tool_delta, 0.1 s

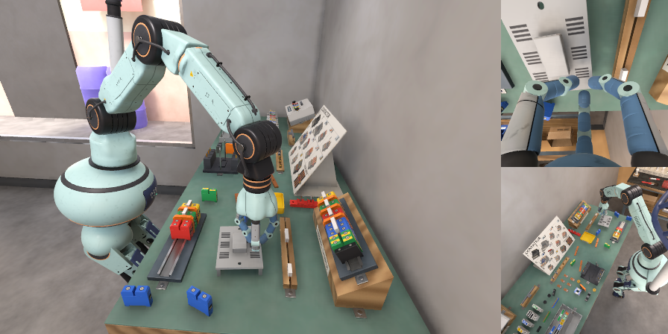R 21 416 449, 2 100 -1, 82 -2 -57, 15, tips 0 -17 145, 13 7 145, -13 7 145. Base. Camera 1328, 1 44 90, 100 -1 0

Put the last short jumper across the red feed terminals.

R512549501501501500507t500498501i504502502m497502501 B500500500
